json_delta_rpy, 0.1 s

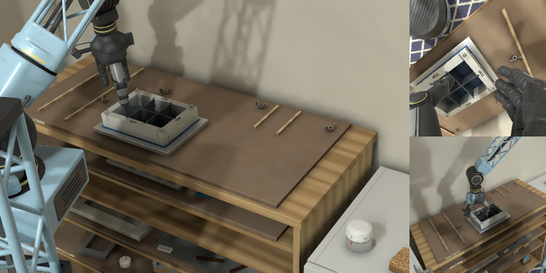R 672 14 124, 11 -2 -99, 85 52 9, 88, tips 0 -63 176, 30 51 178, 0 49 178, -30 49 178. Camera -851 -687 1010, 80 25 -54, 25 -97 -6

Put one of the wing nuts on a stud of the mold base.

{"arm": {"position": {"x": 4.8, "y": 3.9, "z": -0.7}, "rotation": {"roll": 0.2, "pitch": 0.0, "yaw": -4.0}, "grip": 0.45, "thumb": {"thumb_x": 0.0, "thumb_y": 3.7, "thumb_z": 0.2}, "index": {"index_x": 0.0, "index_y": -3.3, "index_z": 0.0}, "middle": {"middle_x": 0.0, "middle_y": -3.3, "middle_z": 0.0}, "ring": {"ring_x": 0.0, "ring_y": -2.8, "ring_z": 0.0}}}
